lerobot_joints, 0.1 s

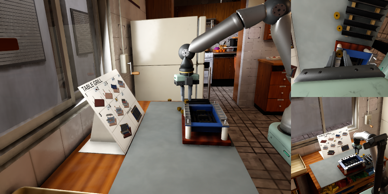R joints -4 20 -13 100 5 60 64, 533 -55 124, 0 0 -100, -96 -27 0, 24. Torso joints 480. Base. Camera 568 865 410, 17 -94 -29, -98 -17 -5
{"j1.pos": -4.0, "j2.pos": 20.4, "j3.pos": -12.9, "j4.pos": 100.1, "j5.pos": 5.0, "j6.pos": 60.1, "j7.pos": 63.8, "grip.pos": 21, "t1.pos": 480.5, "forward.pos": 0.0, "left.pos": 0.0, "turn_left.pos": 0.0}

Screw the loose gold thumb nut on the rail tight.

{"j1.pos": -6.1, "j2.pos": 20.4, "j3.pos": -15.4, "j4.pos": 100.1, "j5.pos": 6.2, "j6.pos": 60.3, "j7.pos": 88.5, "grip.pos": 13, "t1.pos": 479.8, "forward.pos": -0.1, "left.pos": 0.0, "turn_left.pos": 0.0}
